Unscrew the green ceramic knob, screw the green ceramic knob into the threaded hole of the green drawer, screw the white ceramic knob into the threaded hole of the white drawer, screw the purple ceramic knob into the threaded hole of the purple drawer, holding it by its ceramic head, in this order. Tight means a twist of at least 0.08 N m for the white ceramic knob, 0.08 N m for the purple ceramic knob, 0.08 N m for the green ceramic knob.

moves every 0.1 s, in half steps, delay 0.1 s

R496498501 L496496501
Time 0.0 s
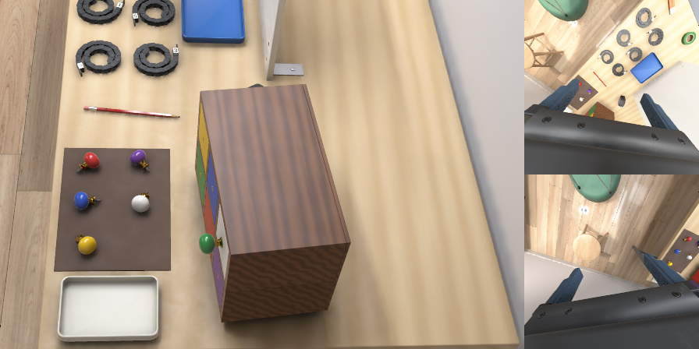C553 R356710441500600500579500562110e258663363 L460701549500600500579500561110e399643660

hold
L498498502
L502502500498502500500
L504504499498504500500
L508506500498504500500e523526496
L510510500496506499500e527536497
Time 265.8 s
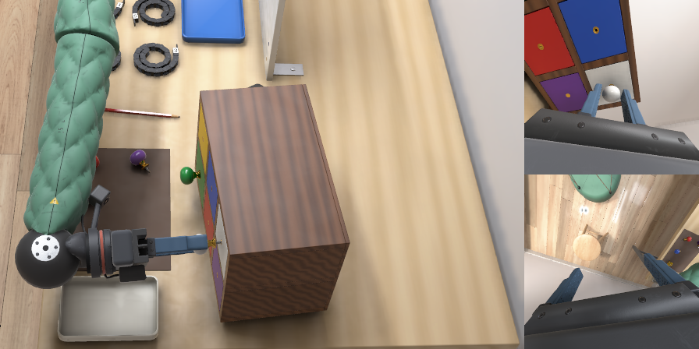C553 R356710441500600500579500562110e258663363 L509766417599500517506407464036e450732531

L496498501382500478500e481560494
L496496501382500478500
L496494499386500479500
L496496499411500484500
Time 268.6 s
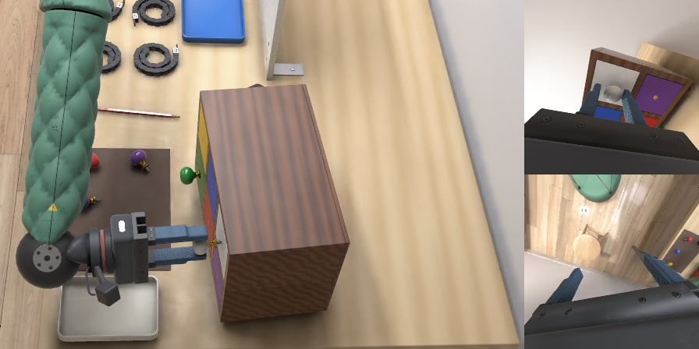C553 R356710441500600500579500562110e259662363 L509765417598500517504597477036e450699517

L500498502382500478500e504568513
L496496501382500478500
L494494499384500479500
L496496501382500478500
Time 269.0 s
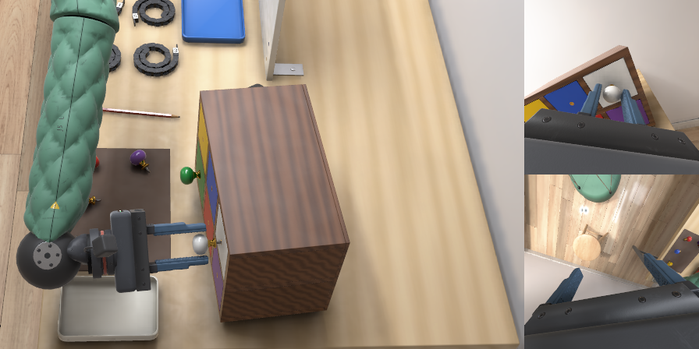C553 R356710441500600500579500562110e258663363 L509766417598501517515544411036e452711524

L496496499384500477500e494562509
L498498502382500478500
L498496500382500478500
L496498501384500479500e489562504
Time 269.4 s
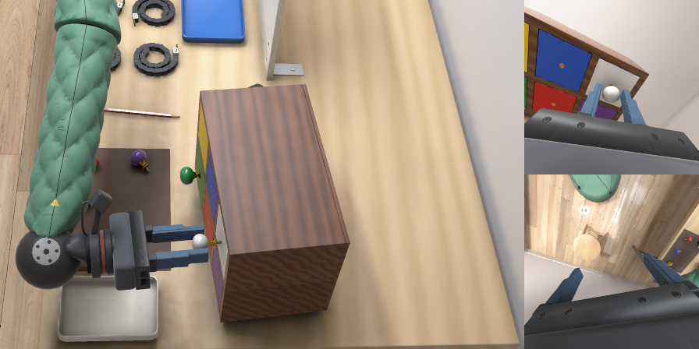C553 R356710441500600500579500562110e258663363 L509766417598501517516458411036e451723528

L496496501384500479500
L496494499384500479500
L498496502382500478500e484562497
L498496502384500479500
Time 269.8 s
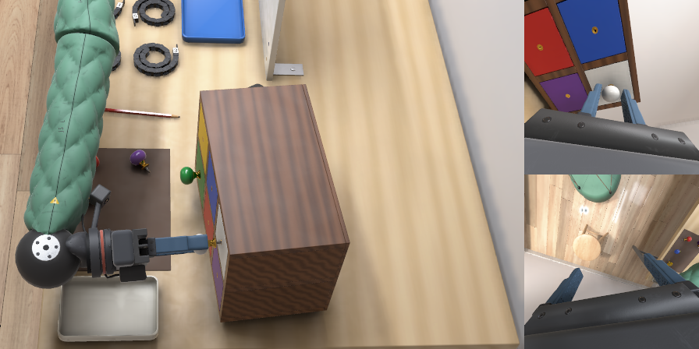C553 R356710441500600500579500562110e258663363 L509766417599501517505403475036e450735532

L496496501384500479500
L496498499382500478500e477564491
L496496499388500480500
L496496499409500484500
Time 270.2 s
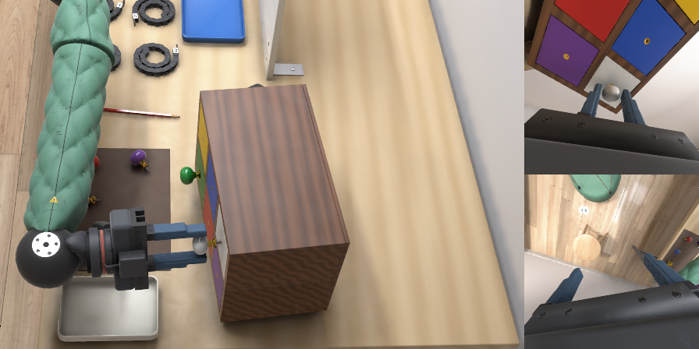C553 R356710441500600500579500562110e258663363 L509766417599501517491418557036e446747534

L496498501445500489490e485528485
L496496501491500496500
L498494502532500504500
L498494502573500513500
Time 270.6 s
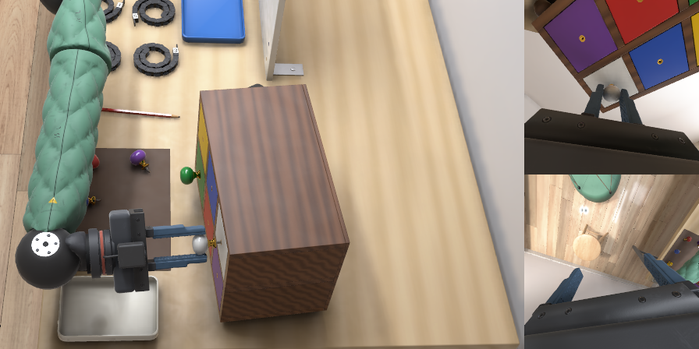C553 R356710441500600500579500562110e258662363 L509766417599500517489426567029e446748534

L498494502603500516500e511456476
L498494502618500520497
L498494500618500520500
L498494502618500520500e508450471
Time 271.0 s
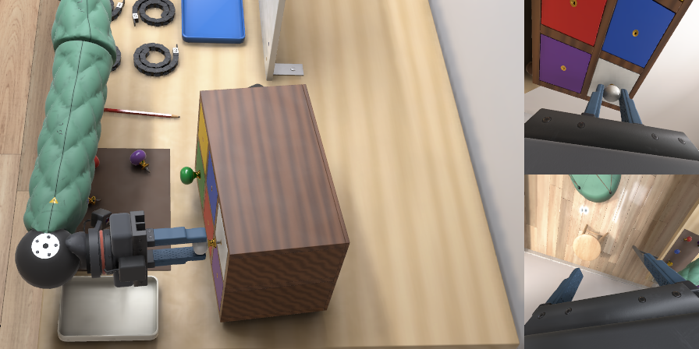C553 R356710441500600500579500562110e258663363 L509766417599501517502400492029e449738532

L498494502616500519500
L498494502617500517500
L498494500619500518500e501450465
L498494500618500520500
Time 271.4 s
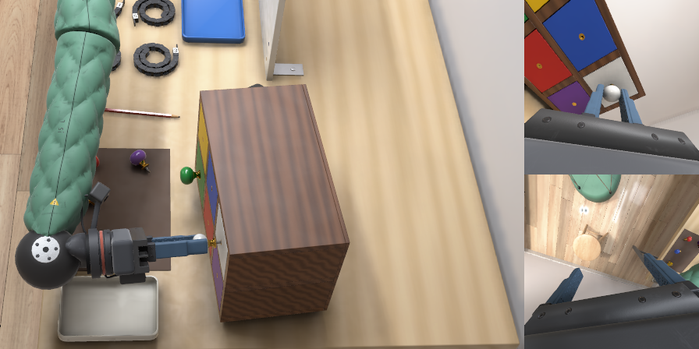C553 R356710441500600500579500562110e258663363 L509766417598500517514442420029e451726529

L498494500616500519500
L498494502618502520500e497450463
L498494502616502521500
L498494502616500521500
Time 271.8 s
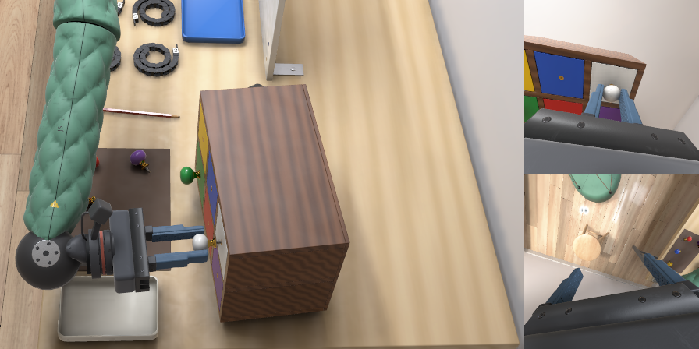C553 R356710441500600500579500562110e258663363 L509766417599500517516527405029e452713525

L498494502616500519500
L498494502615500519500e487452454
L498494502615500519500
L498494502616500519500
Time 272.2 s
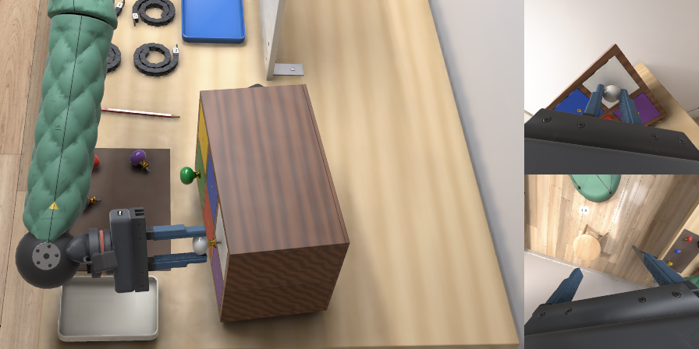C553 R356710441500600500579500562110e258662363 L509766417599501517506591459029e450701519

L498494502609500518500
L500494502567500509500
L500494502526500503500
hold
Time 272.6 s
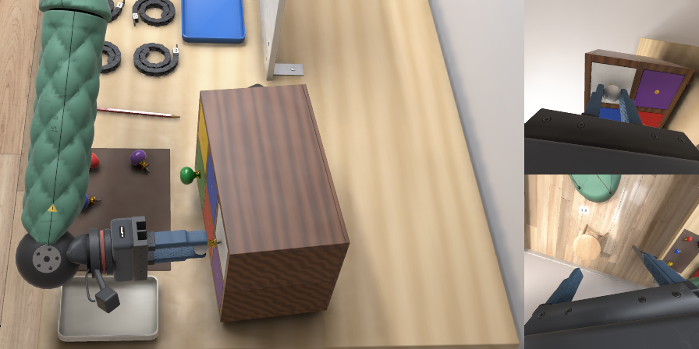C553 R356710441500600500579500562110e258662363 L509766417599501517498599510029e449694515

hold
L498494502451500490507e499534494
L498494502404500483500
L498494502380500478500
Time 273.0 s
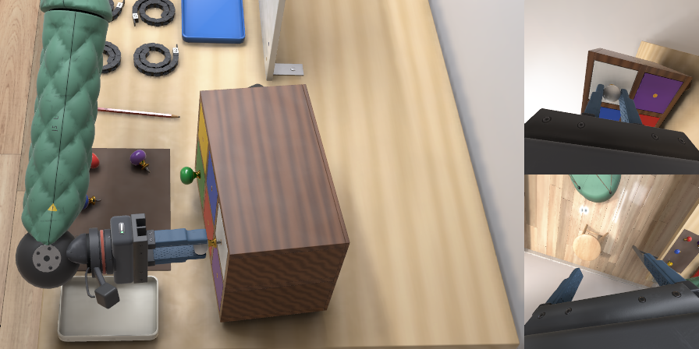C553 R356710441500600500579500562110e258662363 L509766417599501516503598478029e450698517

L500494502378498478500
L498494502380498480500e500566508
L498494502380500480500
L498494500380500478500
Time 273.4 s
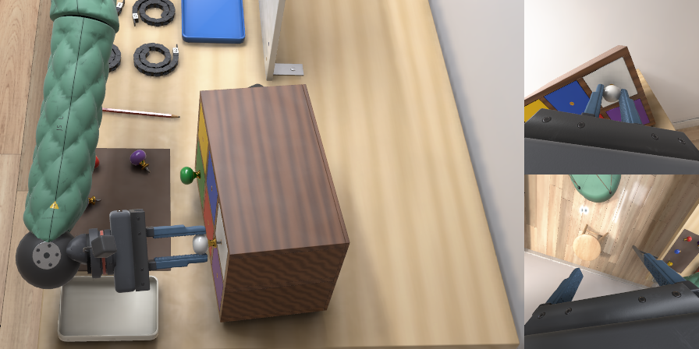C553 R356710441500600500579500562110e258663363 L509766417599501517515544412036e452710524

L498496502380500478500
L498498502382500478500e493566507
L498498502382500478500
L496496499382500478500
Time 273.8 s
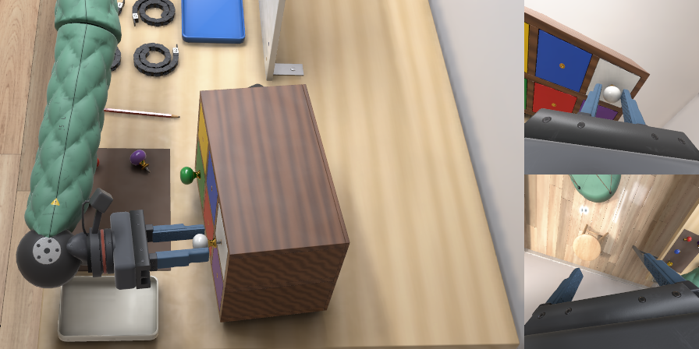C553 R356710441500600500579500562110e258663363 L509765417599500517515458410036e452723528

L496498501384500479500e487566504
L496496501384500479500
L498496502382500478500e483564495
L498496502382500478500
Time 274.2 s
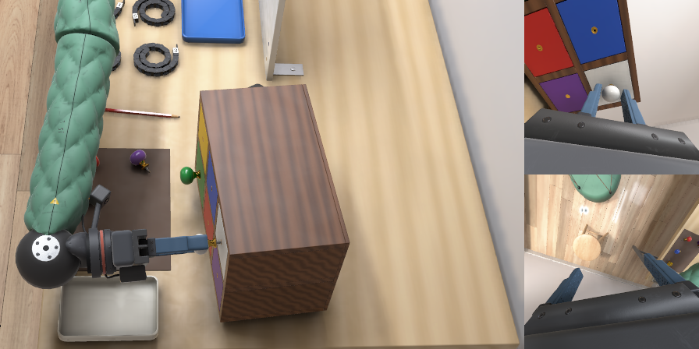C553 R356710441500600500579500562110e258663363 L509766417599500517505403475036e450735532

L496496499384500479500e481556494
L496498499382500478500
L496496499386500479500
L496496501407500484500
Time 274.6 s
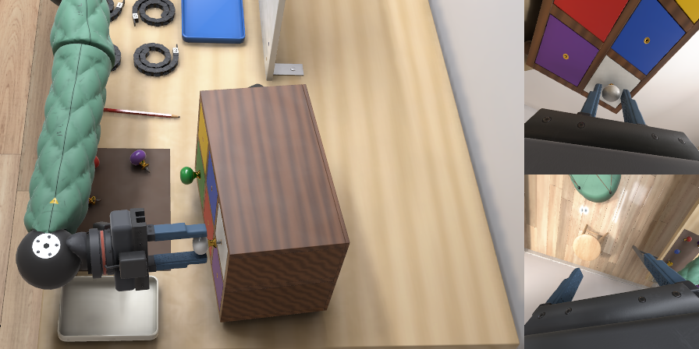C553 R356710441500600500579500562110e258663363 L509766417598500517490418556036e446747534

L496496501441500488490e486528489
L498494502491500496500
L498494502534500505500
L498494500575500513500
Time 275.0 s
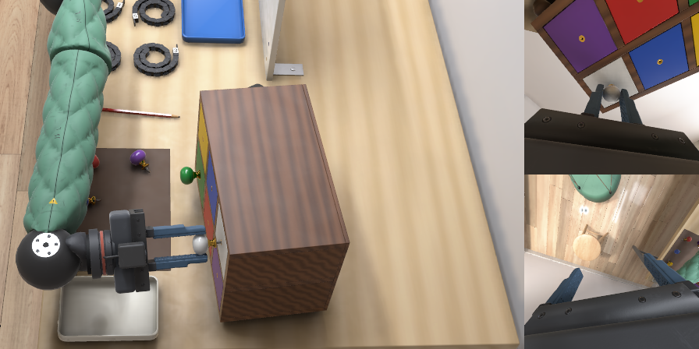C553 R356710441500600500579500562110e258663363 L509766417598500517488427567029e446748534

L498494500604500519500e509458477
L498494500615502519500
L498494500618502520500e510450471
L498494502616500519500
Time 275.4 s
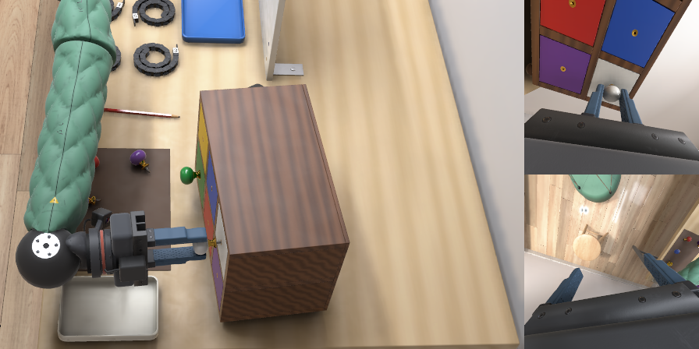C553 R356710441500600500579500562110e258663363 L509766417599500517502400493029e449738532

L498494500618500520500e506448469
L498494500619500518500
L498494500619500518500
L498494500616500519500e499450463
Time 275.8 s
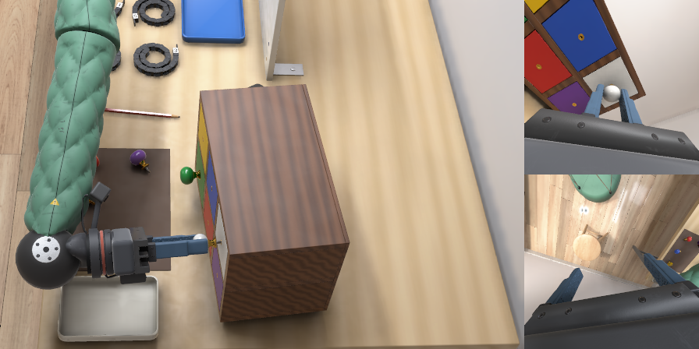C553 R356710441500600500579500562110e258663363 L509766417598500517514442420029e451726529

L498496500618502520500
L498496500616502519500
L498496502616500519500e494450460
L498496502618500520500
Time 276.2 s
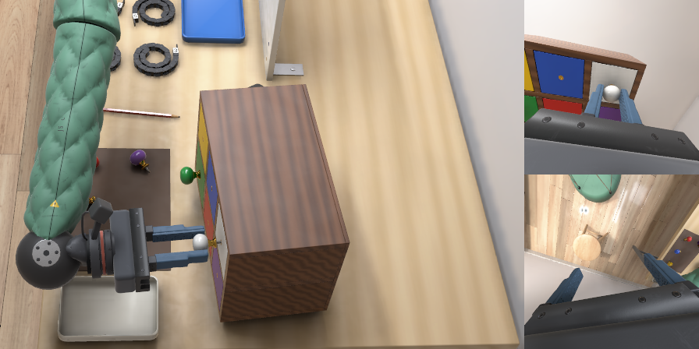C553 R356710441500600500579500562110e258662363 L509766417599500517516526405029e452713524

L498496502616500521500
L498496502618500522500
L498494502618500520500
Re502510498 L498494502616500519500e482454449
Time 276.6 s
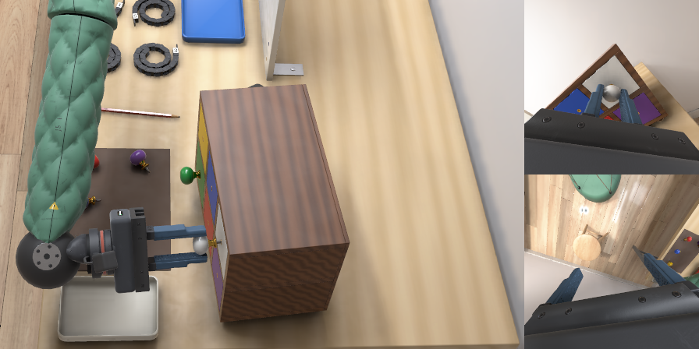C553 R356710441500600500579500562110e258662363 L509766417599500517508586449029e451705521

L498494502603500516510
L498494500520500504507
L498494500435498489500
L499498504392498480500
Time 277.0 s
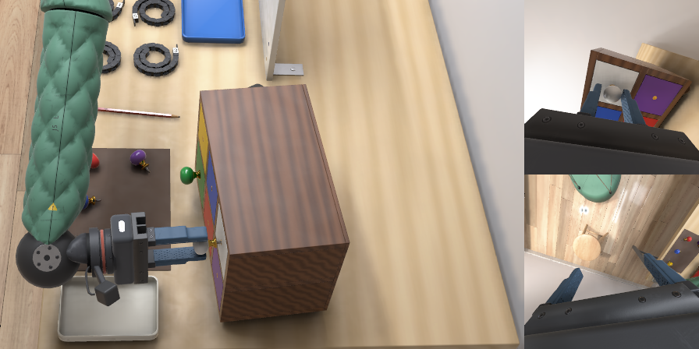C553 R356710441500600500579500562110e259662363 L509766417599501517503597477036e450699518

L499498504380500478500e504566513
L496496501382500478500
L494494499380500478500
L496496499384500479500
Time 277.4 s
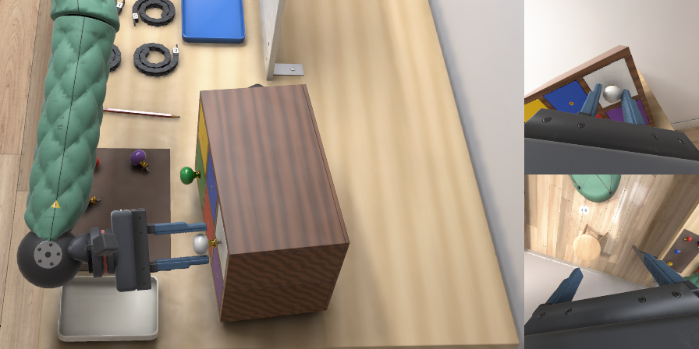C553 R356710441500600500579500562110e258662363 L509766418599501517515543411036e452711524

L498496500384500479500e495566507
L498496502382500478500
L496496501382500478500
L496498499384500479500e488564500
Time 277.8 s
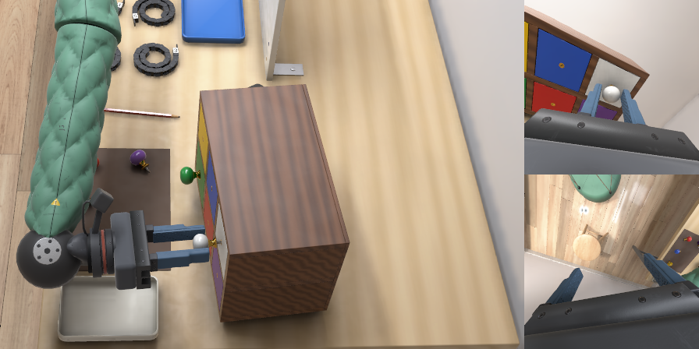C553 R356710441500600500579500562110e258662363 L509766418599501517516459410036e451723529

L496496499382500478500
L496494499386500479500
L496498501382500478500e484562497
L498496502382500478500
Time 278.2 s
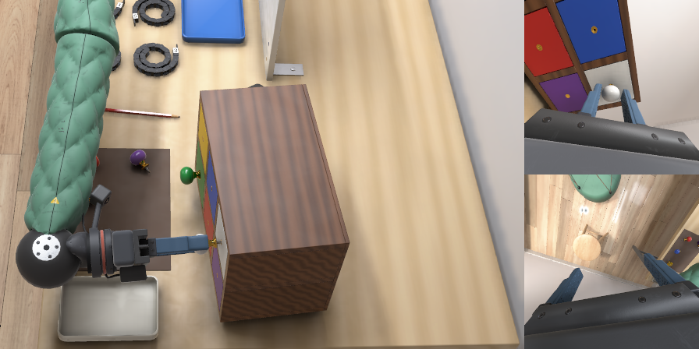C553 R356710441500600500579500562110e258662363 L509766417599501517505403475036e450735532

L498496502384500479500
L496496501384500479500e477562491
L496496501388500480500
L496496499409500484500
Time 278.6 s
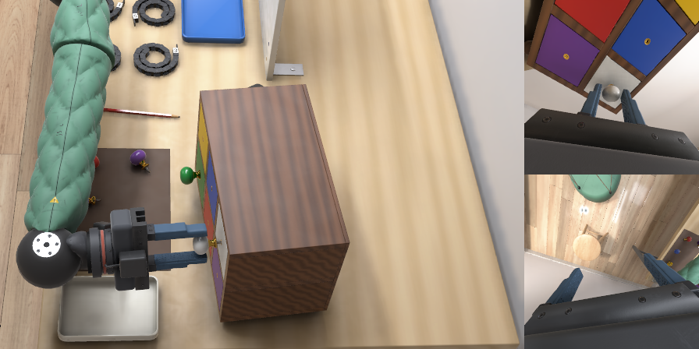C553 R356710441500600500579500562110e258662363 L509765418599500517491418556036e446747534

L496498499441500488490e485530485
L496496499489500496500
L498494502534500505500
L498494502575500513500
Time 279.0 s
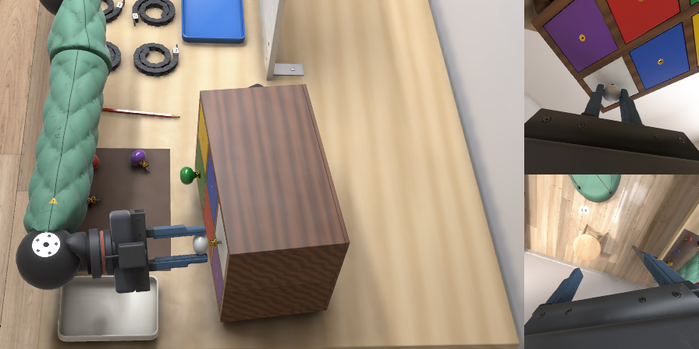C553 R356710441500600500579500562110e258662363 L509766417599500517489426567029e446748534

L498496502603500516500e511456478
L498494502616500519496
L498494502616500519500
L498494502618500520500e508450471
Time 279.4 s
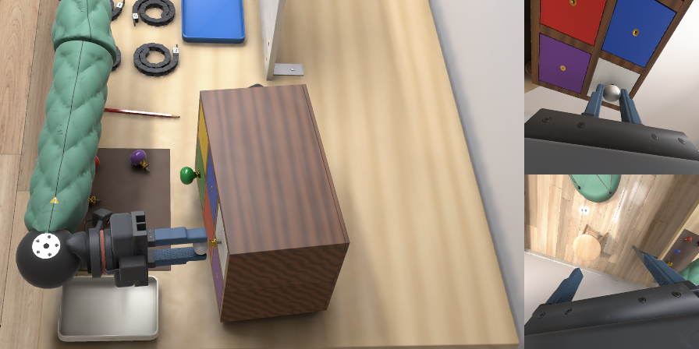C553 R356710441500600500579500562110e258662363 L509766417599500516502400493029e449738533

L498494502616500519500
L498494502617500517500
L498494502617500517500e501452465
L498494502621500518500
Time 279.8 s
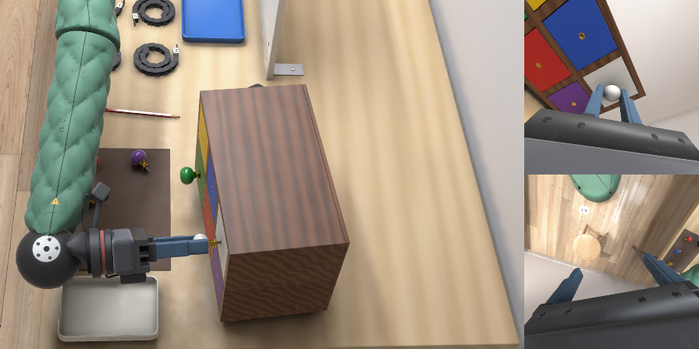C553 R356710441500600500579500562110e258662363 L509766417599500517514442420029e451726529

L498494502618500520500
L498494502618500520500e497450465
L498494502616500519500
L498494500616500519500
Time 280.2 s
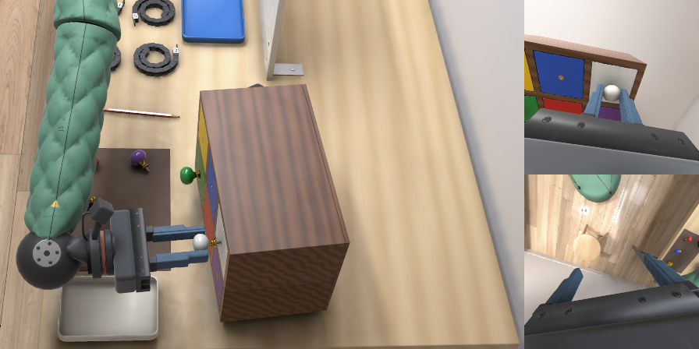C553 R356710441500600500579500562110e258663363 L509766417599500517517526405029e452714525

L498494500618500520500e489452455
L498494502616500519500
L498494502616500521500
L498494502614500521500
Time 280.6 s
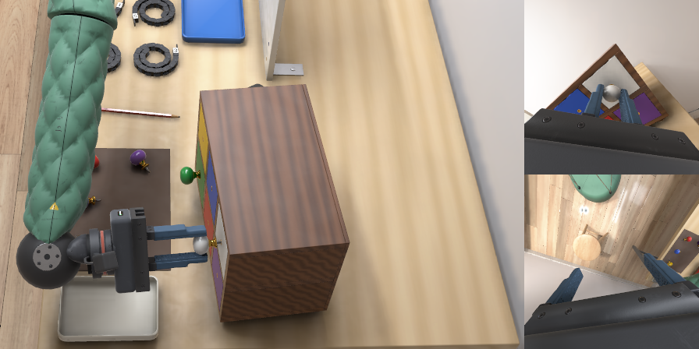C553 R356710441500600500579500562110e258663363 L509766417599500517507591458029e450702519

L498494502611500518500e480456449
L498494502569500510500
L498494502526500503500
hold
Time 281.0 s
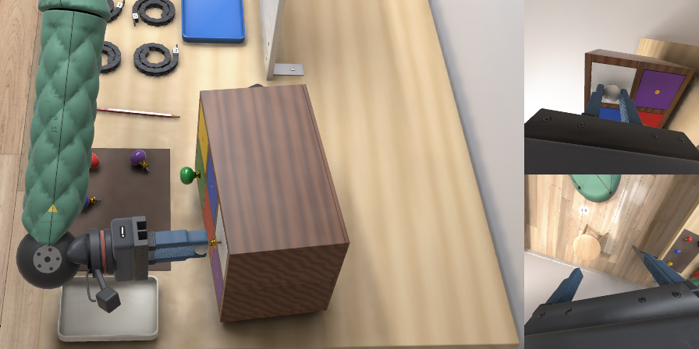C553 R356710441500600500579500562110e258663363 L509766417599500517498599510029e449694514

L500494502
L500494502492500498510
L498494502451500490507
L498494502407500484500
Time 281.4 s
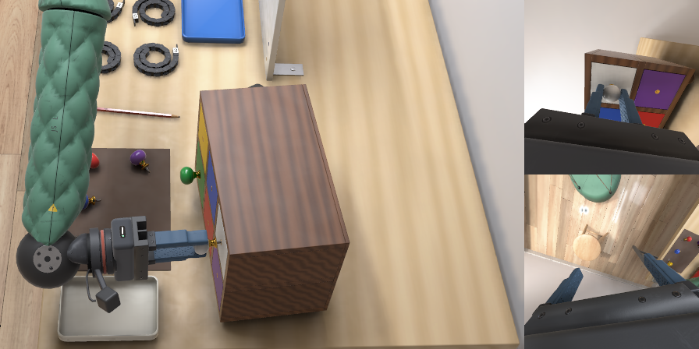C553 R356710441500600500579500562110e258662363 L509765418599500517501600496038e449696516

L498498502387500482500
L498498500382500480500
L498498500380500478500e500570508
L498496502384500479500
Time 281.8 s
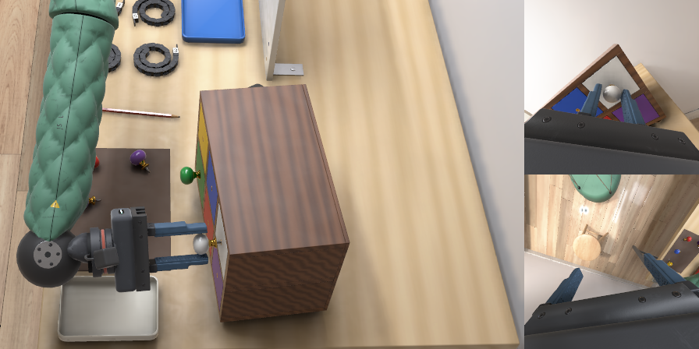C553 R356710441500600500579500562110e258663363 L510766418599501517513562422036e451708523

L496494499384500479500
L496496501382500478500e495568507
L498496502384500479500
L496496499384500479500
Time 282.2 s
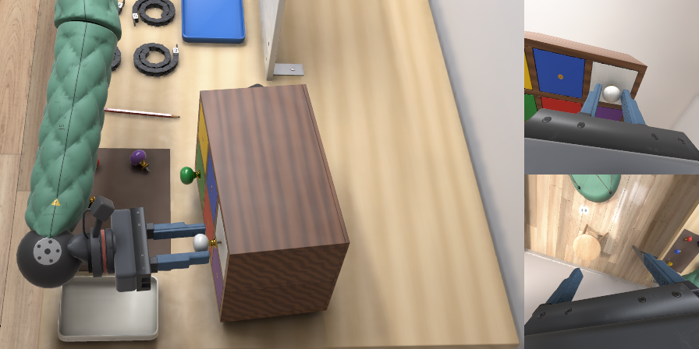C553 R356710441500600500579500562110e258662363 L509766418599501517517491402036e452717527

L496498499380500478500e488566500
L496498501384500479500
L496496501384500479500
L496496501382500478500e484560499
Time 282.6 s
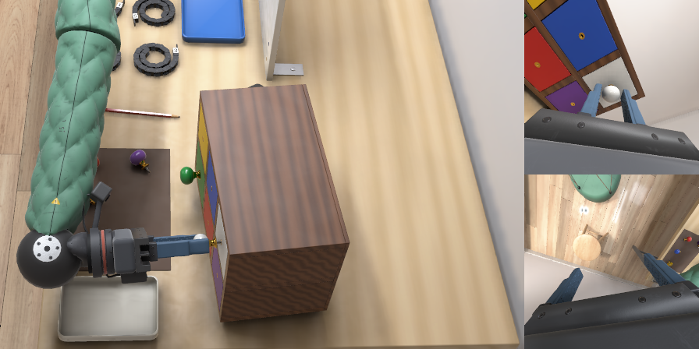C553 R356710441500600500579500562110e258662363 L509766417599500517508411455036e450732531

L498496502384500479500
L498496500382500478500
L496498501384500481500e479560494
L496496501387500482500
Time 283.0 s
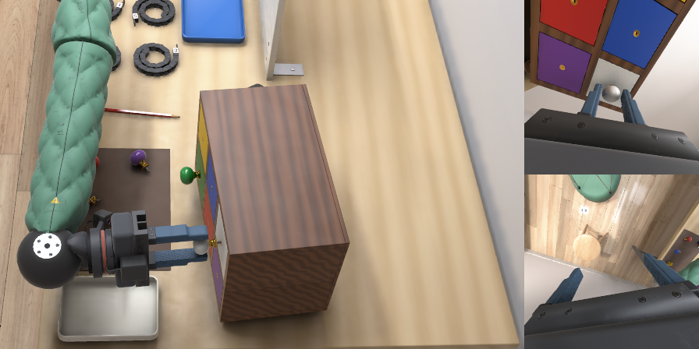C553 R356710441500600500579500562110e258662363 L509766418599501517494408538036e447744534

L496494499411500484500
L496496499441500488490
L496496499489500496500
L498496502534500505500e501486484
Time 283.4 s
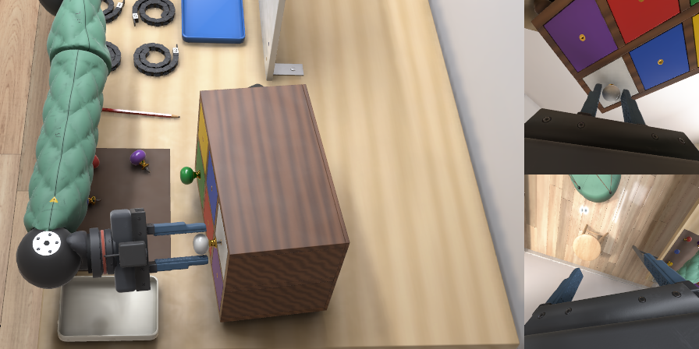C553 R356710441500600500579500562110e258662363 L509766417599500517488433573029e445750534

L498494502575500511500
L498494502603500516500e510456480
L498494502615500519500
L498494502616500519500e509450473
